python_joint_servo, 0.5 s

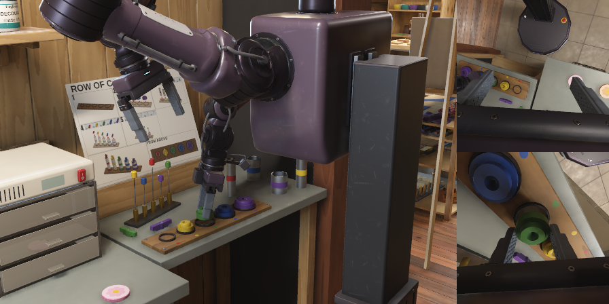R joints 81 34 -112 104 -53 -17 101, 428 -75 50, 12 17 -98, -81 58 0, 47. L joints 154 63 -130 133 -78 52 160, 297 200 370, -26 -27 -93, -8 96 -26, 110. Torso joints 877. Base. Camera -532 1008 654, 60 -75 -29, -78 -63 -1
right.servo_j([1.407, 0.590, -1.954, 1.818, -0.924, -0.293, 1.766])
right.gripper.move(0.047)
left.servo_j([2.690, 1.108, -2.263, 2.324, -1.354, 0.909, 2.797])
left.gripper.move(0.110)
torso.move(0.877)
base.move(0.000, 0.000, 0.000)

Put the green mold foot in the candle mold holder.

right.servo_j([1.383, 0.576, -1.982, 1.781, -0.879, -0.301, 1.738])
right.gripper.move(0.037)
left.servo_j([2.687, 1.109, -2.265, 2.326, -1.352, 0.906, 2.798])
torso.move(0.878)
